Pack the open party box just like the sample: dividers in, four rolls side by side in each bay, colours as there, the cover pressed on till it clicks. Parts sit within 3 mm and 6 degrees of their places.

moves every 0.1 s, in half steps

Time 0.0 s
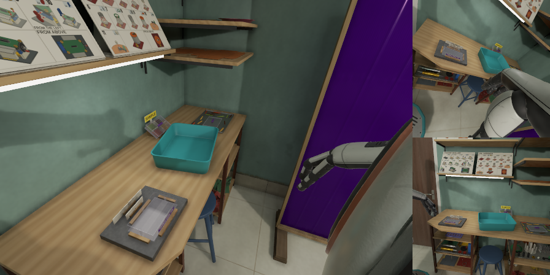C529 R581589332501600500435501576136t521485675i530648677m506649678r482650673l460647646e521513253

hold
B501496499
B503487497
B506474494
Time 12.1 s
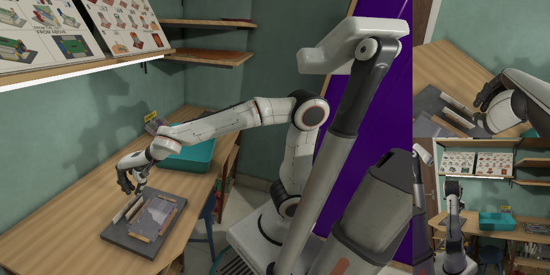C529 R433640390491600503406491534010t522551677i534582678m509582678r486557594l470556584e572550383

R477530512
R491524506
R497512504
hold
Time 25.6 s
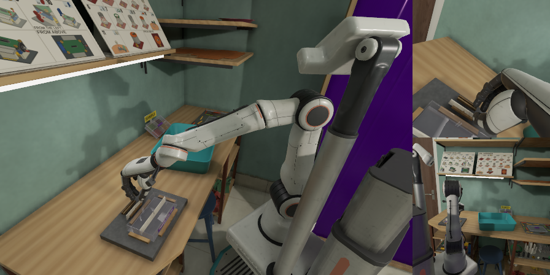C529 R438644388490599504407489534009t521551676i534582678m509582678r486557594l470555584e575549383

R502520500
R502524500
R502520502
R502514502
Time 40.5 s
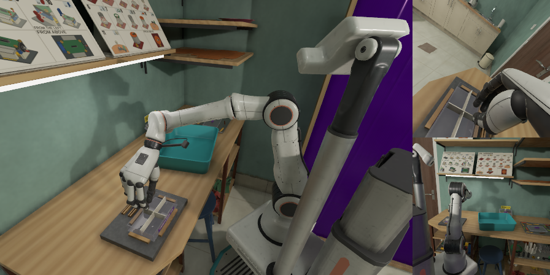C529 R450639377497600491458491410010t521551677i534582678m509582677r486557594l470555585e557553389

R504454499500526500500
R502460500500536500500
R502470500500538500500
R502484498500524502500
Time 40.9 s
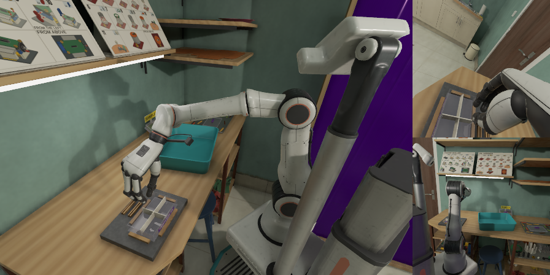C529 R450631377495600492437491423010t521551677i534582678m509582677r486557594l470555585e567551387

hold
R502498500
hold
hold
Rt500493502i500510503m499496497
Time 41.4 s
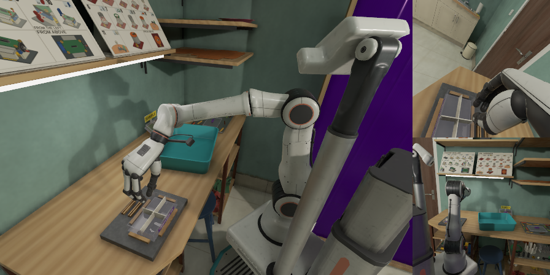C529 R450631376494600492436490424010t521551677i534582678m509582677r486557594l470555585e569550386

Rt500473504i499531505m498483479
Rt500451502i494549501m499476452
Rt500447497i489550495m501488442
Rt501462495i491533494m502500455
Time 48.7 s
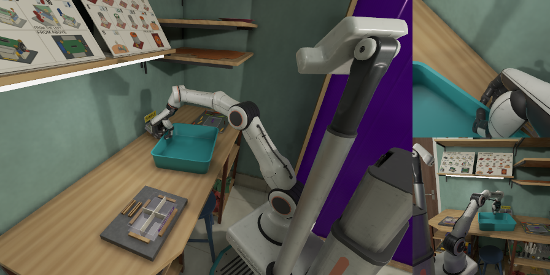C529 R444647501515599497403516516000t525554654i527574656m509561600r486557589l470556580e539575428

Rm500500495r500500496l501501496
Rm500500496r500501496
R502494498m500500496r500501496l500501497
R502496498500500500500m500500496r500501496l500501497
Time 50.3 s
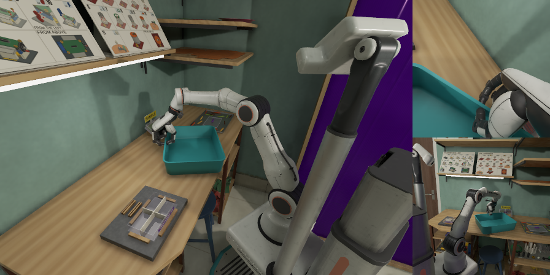C529 R450646484514599502402515489000t526555654i529573657m509564589r486561579l469559572e545566420

R521496443498472498500
R522496439498470498500
R523496437496470497500
R525496436496468497500
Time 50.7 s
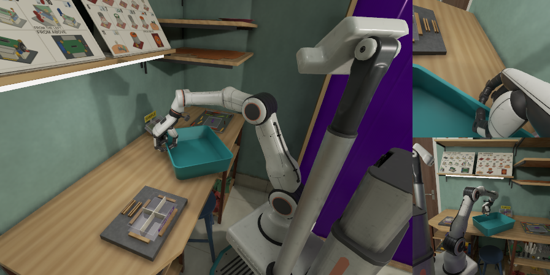C529 R454646470514599506407515467000t525555654i529573657m509564589r486561579l469559572e549562414

R525496434498466498500
R526496432498466498500
R526496432496468497500
R528498430496468497500t502514493
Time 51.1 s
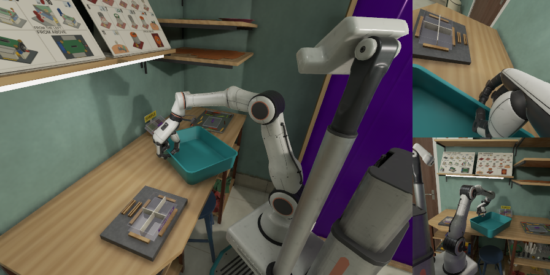C529 R459646456512599509418515445000t525555654i529573657m509564589r486561579l469559572e553558408

R528496432498466498500
R527496434498468498500
R527496434496470497500
R527498438498472498500
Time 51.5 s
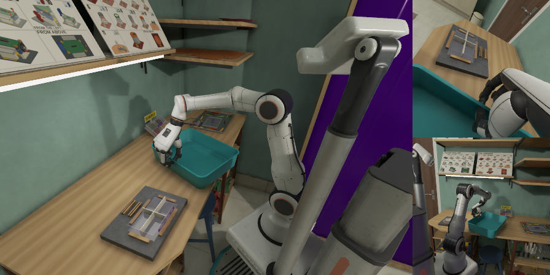C529 R465646442510599512433515427000t526555654i529573657m509564589r486561579l469559572e557555402

R525498438498472498500
R524496440498472498500
R525496444498476498500
R525496448498478498500
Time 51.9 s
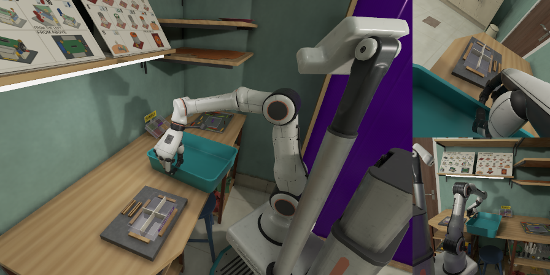C529 R469646429507599514448515416000t526555654i529573657m509564589r486561579l469559572e561553397

R522496451498480498500
R519498455498482498500
R518496459498484498500
R517496465498486498500
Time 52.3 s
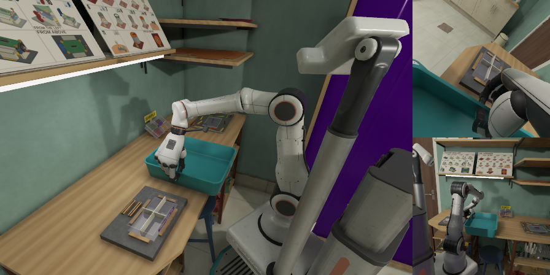C529 R473646419506599514460515410000t526555654i529573657m509564589r486561579l469559572e564552393

R514498470498490498500
R510498480500492498500t501507497i499492496
Rt500499500i500499500
Ri500501500
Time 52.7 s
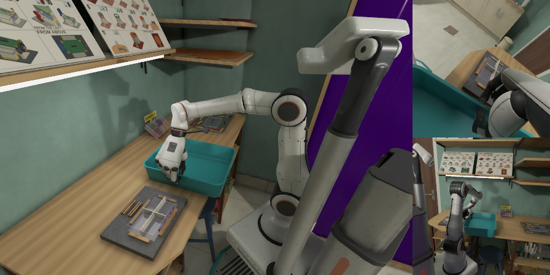C529 R474646416506599515465516408000t525553655i529574657m509564589r486561579l469559572e566551392

Rt500499500i501502500
Rt500499499i500502499
Rt500497499i500502499
Rt500491500i499511500m500499506r500498505l501498505
Rt499487501i497516500m500498510l500498504
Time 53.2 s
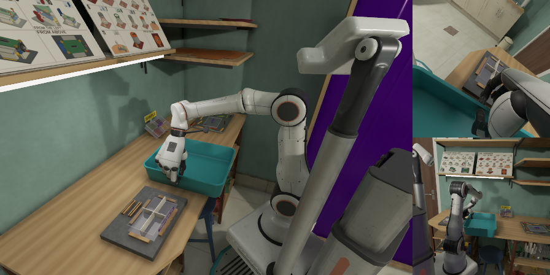C529 R474646416506599515465516408001t525549654i529580657m509563591r486560581l469559573e565551392

Rt499489502i497514500m500498510r501498509l500498508
Rt499495500i497507499m500500508r500498507l501499504
Rt500500499i498502500m500500506r500500505l501500502
Rt500501499r500500503l501500502
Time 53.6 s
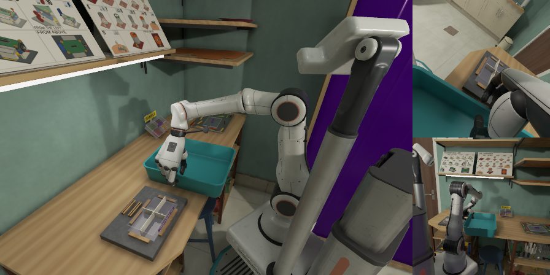C529 R474646416506599515465516408017t524539655i525593656m509562603r486558590l469557580e565551392

Rr500500503
Rl500500502
R502492498r500499502l500500503
R502480498m500501501
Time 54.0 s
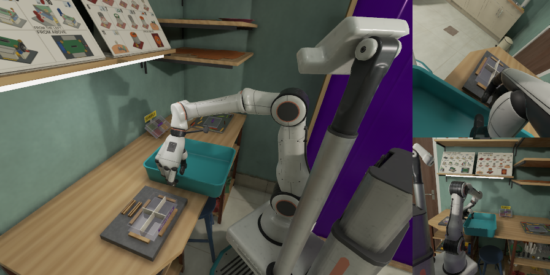C529 R474646416506599515465516408016t524540654i525593657m509561605r486557593l469556583e566551392

R502462500
R502440500l501499501
R502444500
R502470500
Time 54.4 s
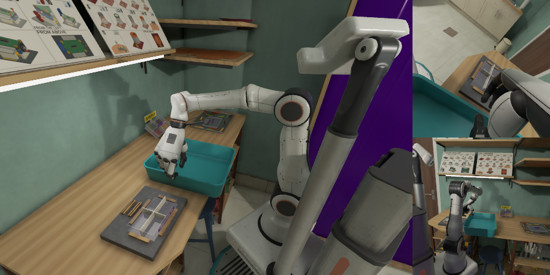C529 R474635416505599515464516408017t524540654i525593657m509562606r486557594l470556585e568551391

hold
hold
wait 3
R502500500
hold
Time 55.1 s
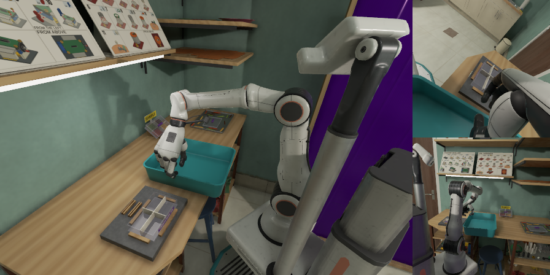C529 R474635416506599515465516408017t524540654i525593657m509562606r486557594l470555585e567551391

hold
hold
R507496514498506500500t500505500i500495500
R515494527498514500500
R526490546498524500500i500494499
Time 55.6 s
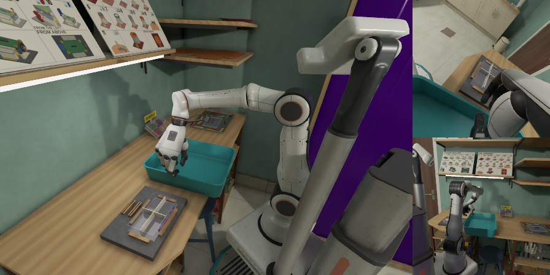C529 R476635419507599513460515410011t524543654i525590657m509562606r486557594l470555585e568551391

R533488560498532500500t500502500i501494499
R537486571498540500500i501495500
R541486580498546500500t500502500
R541490580498548500500t500503500i500499500
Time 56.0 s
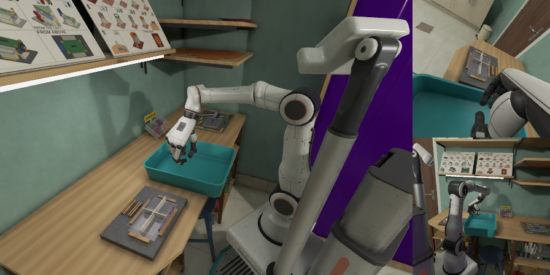C529 R484632433511599508435513425006t524546654i526584657m509562606r486557594l470555585e573550391

R541490580498550500500t500499500
R542490578498550500500t500501499i500497499m500500498r500501498l500500499
R539492573498548500500t500502500i499500500m499500500r500501500l500501500
R539494573498550500500t500502500i500499500l500500499
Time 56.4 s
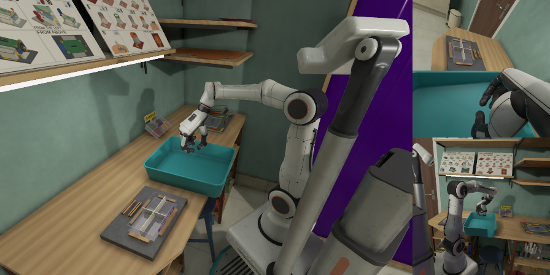C529 R493630450512599500412511454003t524547654i526583656m509562604r486557593l470556584e576550391

R539494571498550500500t500502501i500501501m500500501r500500501l500500501
R539494569500548500500i500501500
R537494569500548502500
R537496569500550502500
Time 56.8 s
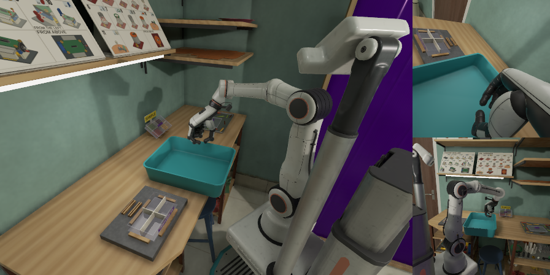C529 R501629465510599492401509490002t525549655i526584657m509562605r486557594l470556585e578549390

R537498569500550502500
R538498567502550502500
R538500567502548502500
R538500567502548502500
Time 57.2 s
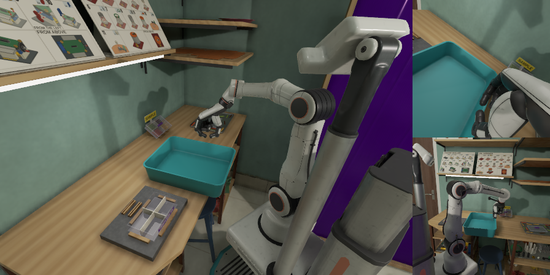C529 R509629480504599488404507528002t525549655i526584656m509562605r486557594l470556585e580549390

R536500566502550502500
R536500564502550502500
R538502565502550502500
R540504567504550503500
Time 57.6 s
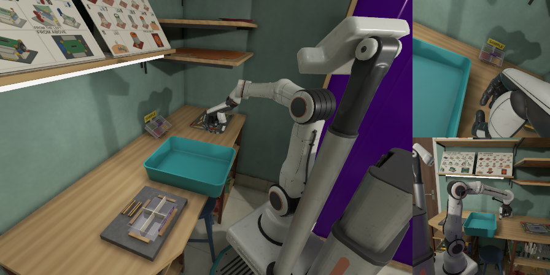C529 R517630494496599486421506561002t524549655i526584656m509562605r486557594l470556585e580549390

R538504567504548501500
R538504567504548501500
R539506571504550503500
R539508571504550503500
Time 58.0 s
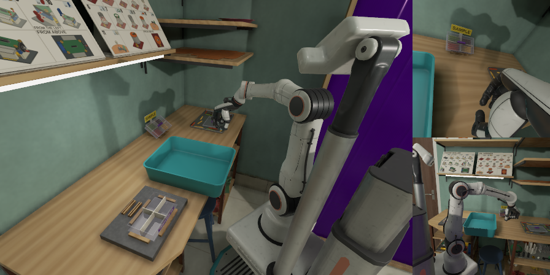C529 R525631510489599489450504586002t524549655i526584656m509562605r486557594l470556585e580550393

R539508571504550501500
R541508573506550501500
R542510576506550501500
R542512576506546499500
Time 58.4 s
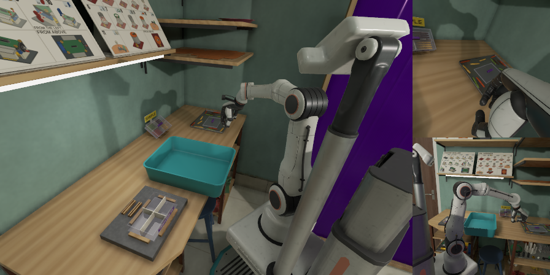C529 R534633526483598495485502599002t524549655i526584656m509562605r486557594l470556585e579551399

R537512571504542499500
R531512559504534499500
R522512543504524499500
R512506523504514499500
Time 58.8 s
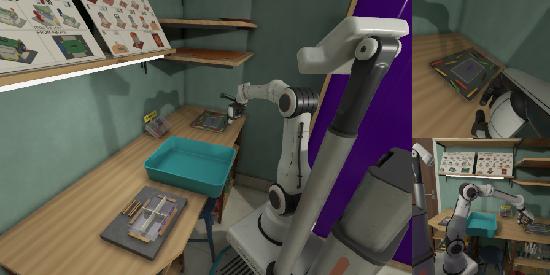C529 R541636539482598501511502599002t524549655i526584656m509562605r486557594l470556585e577552407

R503500507
hold
hold
hold
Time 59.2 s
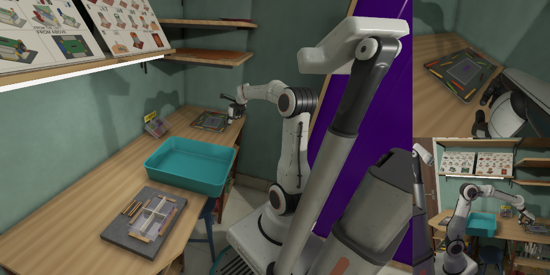C529 R542636541482598502513500599002t524549655i526584656m509562605r486557594l470556585e577553407

hold
R498498498
R496498497
hold
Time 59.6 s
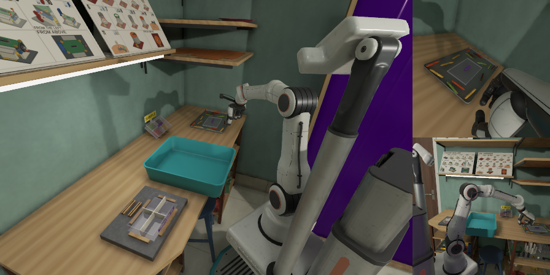C529 R541636540482598502513500599002t525549655i526584656m509562605r486557594l470556585e577553407

hold
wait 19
R503490507500492498500
R502484519502484498500
R502492531505472497500
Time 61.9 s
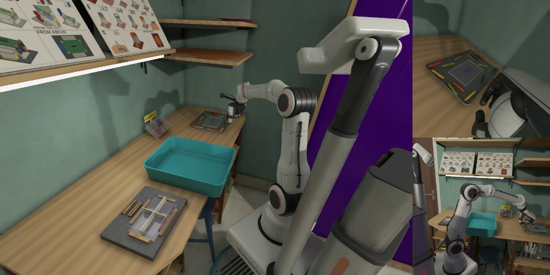C529 R541635542483599502507499600002t524549655i526584656m509562605r486557594l470556585e577553409

R502502539505460495500
R504510542507454495500
R502516539507454497500
R502518539508454500500
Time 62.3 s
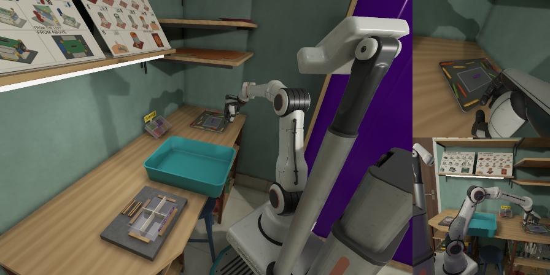C529 R542637551488599501474496597002t524549655i526584656m509562605r486557594l470556585e577557419

R503520537508454500500
R505522538510454500500
R503522535510454502500
R505522536508454502500
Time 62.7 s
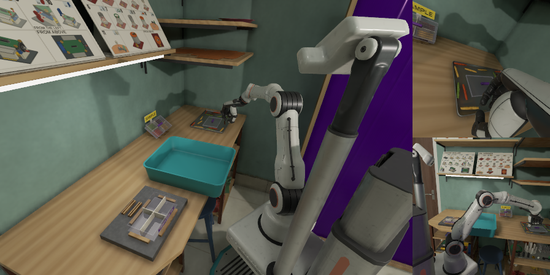C529 R543642560489599502442492581002t524549655i526584656m509562605r486557594l470556585e579564433

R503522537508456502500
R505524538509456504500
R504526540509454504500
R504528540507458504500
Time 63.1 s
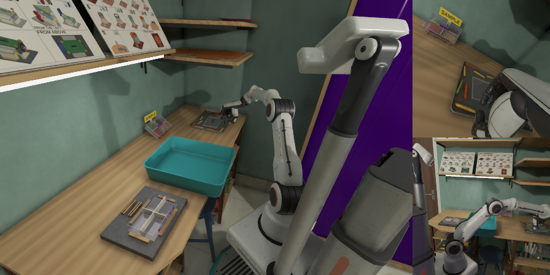C529 R543647569488599505418487555002t524549655i526584656m509562605r486557594l470556585e582578449

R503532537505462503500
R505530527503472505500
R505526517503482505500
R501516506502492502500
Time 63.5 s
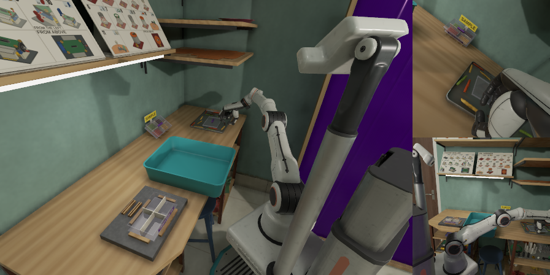C529 R544654575485599505408484535002t524549655i526584656m509562605r486557594l470556585e584597462

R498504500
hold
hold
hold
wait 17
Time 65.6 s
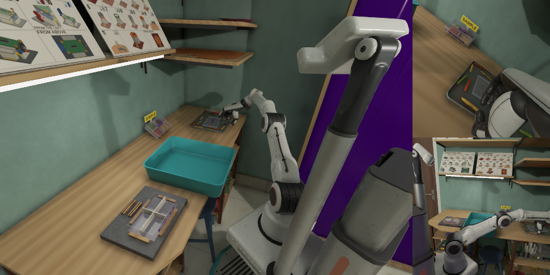C529 R544655576485599505407484534002t524549655i526584656m509562605r486557594l470556585e584598463

R503506495
R505516493502500498500
R503522495
R501524496
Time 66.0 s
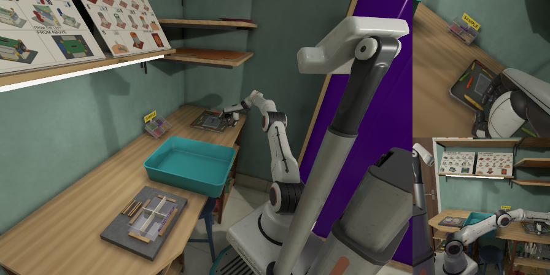C529 R545658575486599506407484534002t524549655i526584656m509562605r486557594l470556585e584596462

R501520496
R500512498
hold
hold
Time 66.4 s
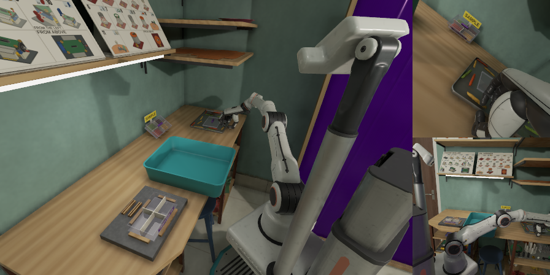C529 R545661575485599506407484534002t524549655i526584656m509562605r486557594l470556585e584596462

Rt500503500i500498501
Rt500505500i500496501
Rt500505500i500496501
Rt500504500i500496501
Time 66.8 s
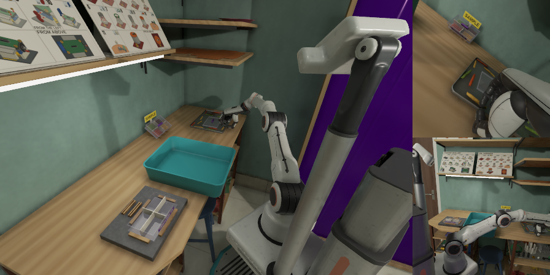C529 R545661575485599506407484534000t525554655i526580656m509562605r486557594l470556585e584596462

Rt500504500i501495501
Ri501495500
Rt500500499i500499500
Rt500503498i500497498m500500499r500500498l501500499
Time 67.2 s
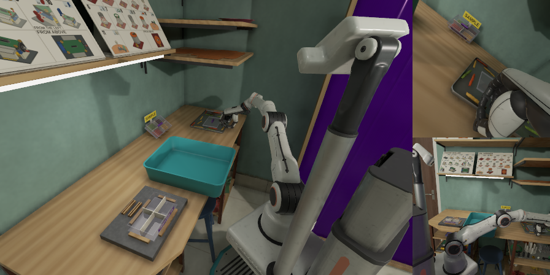C529 R545661575485599506407484534000t525557655i527576657m509562605r486557594l470556585e584596462

Rm500500497r500500497l501500497
Rt500504498m500500496r500500496l500500496
Ri501496498m500500496r499500496
R499502496t501505498i501495498m500500496r499501497l500501497
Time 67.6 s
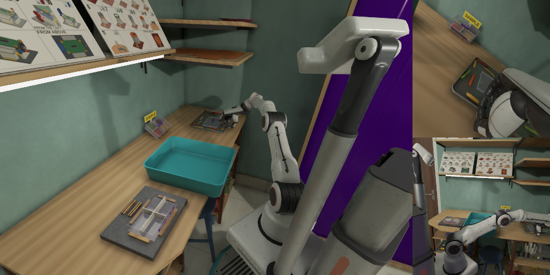C529 R544661575485599506407484534000t524557654i527576656m509562601r486557590l470556581e584596462

R494502489500504500500m500500497r500501497
R488500477498510500500t501506497i501494497m500500497l501501498
R482502468498514500500
R479502463500514500500t501508496i501493496m500500498r500501498l500500498
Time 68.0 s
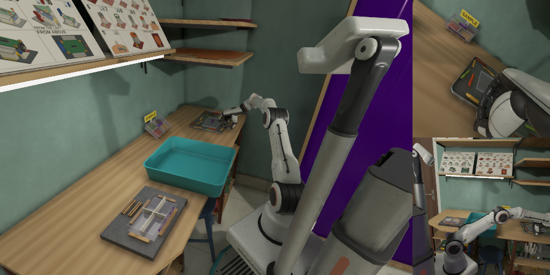C529 R542661572485599506410484540000t524557654i527576656m509562597r486558587l470557579e583588457

R478500457500516500500
R477500453500518500500t501509496i501492496m500500498r499501498l500500498
R474500448500520498500
R474502444500520498500t502510495i502491495m500500498r500501498l501501499
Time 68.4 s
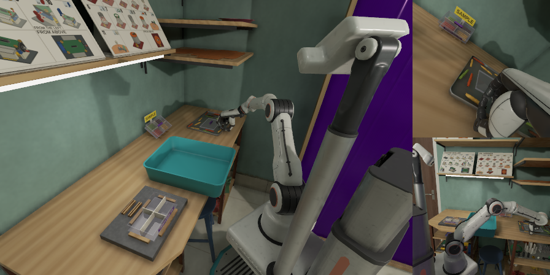C529 R537661563486599508416484552000t524557654i526576657m510562595r486559585l469557576e580574445

R475502440500518500500
R476502438498518500500t502511494i502489494m500501498r500501498l500501499
R476502434498518498500
R479502431498516498500t502512494i502488494m500501498r499500498l500500499
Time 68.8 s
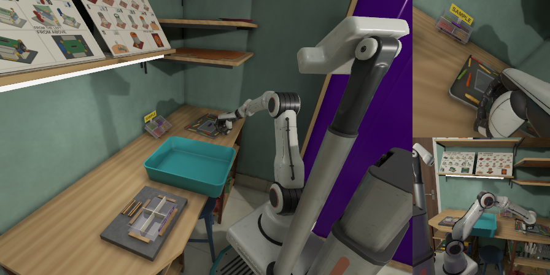C529 R532661550487599510425484564000t524557654i526576657m510563593r486560583l469558575e578563431

R483502431500514498500
R483502429500512498500t503513493i503487493m500500498r500501498l501501498
R489502431498510500500
R494502429498508500500t503515492i503486491m500500498r500501498
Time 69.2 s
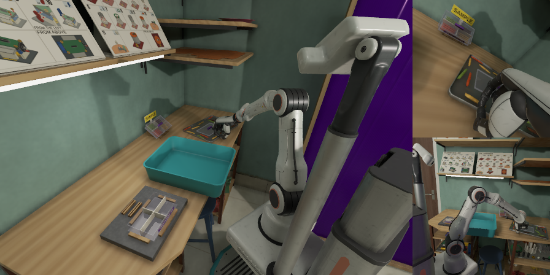C529 R529661536488599512432483571000t525558654i529575657m510563591r486561581l469559573e577556417

R497502432
R501502433498502498500
R506502438
R510502439
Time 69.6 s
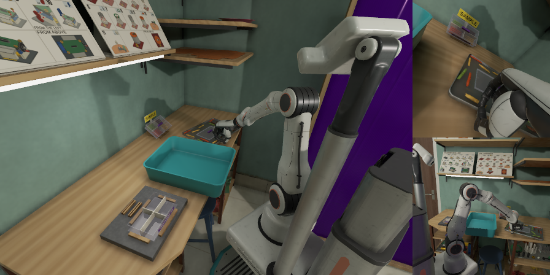C529 R529661522489599512434484573000t523558654i527576657m510564590r486561580l469559573e578552405

R513502445498498500500
R514502450498496500500
R517502456498494500500
R518500461
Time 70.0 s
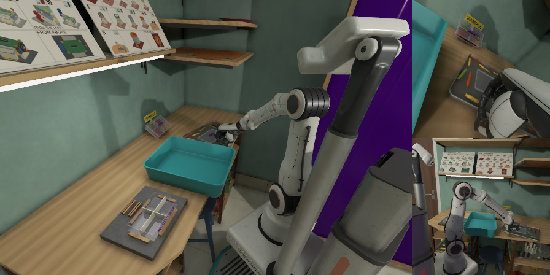C529 R532661511489599512432484572000t523558654i527576657m510564590r486561580l469559573e580550396

R514500468498496500500
R511502474498496500500t503511495i501489494l500500499
R509502485t501504498i500496498l500500499
Rt500499500i501500500l500500501
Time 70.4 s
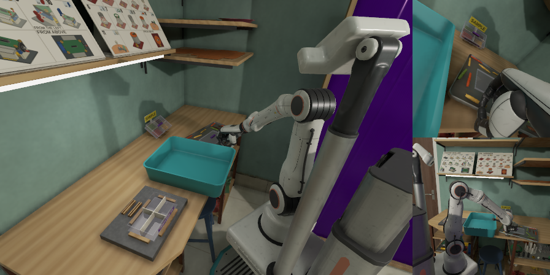C529 R534661506489599512431484571000t523558655i526576657m510564590r486561580l469559572e581549392

Rt501498500i501501500l500500501
R500500498500498500500t500497500i500502500
Rt500497500i499503500l501500500
Rt500495500i499507500m500499502r500499502l501499502
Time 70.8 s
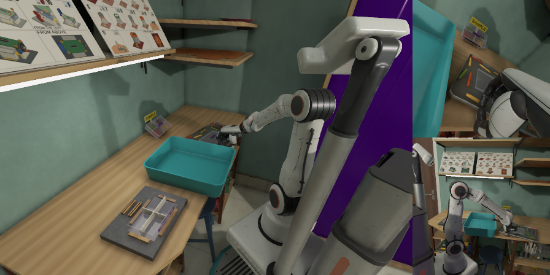C529 R534661505489599511430484570000t523555654i527578657m510564590r486561580l468559573e581550392

Rt501494500m500499508r500500505
Ri499504500m499499508r500499506l501497505
Rm499500509l502496505
R500498500m499500508r500496506l501497505
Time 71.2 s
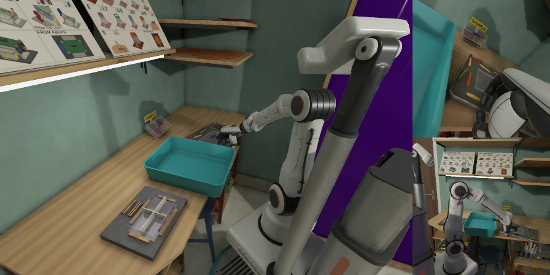C529 R534661506489599511430484570002t524549654i526584657m509562599r486560586l470556578e581550392

R500488500m500499505r500497505l501498504
R502476500m500500503r500498505l500500503
R502466500m500500502
R500466500r500501502l500501502
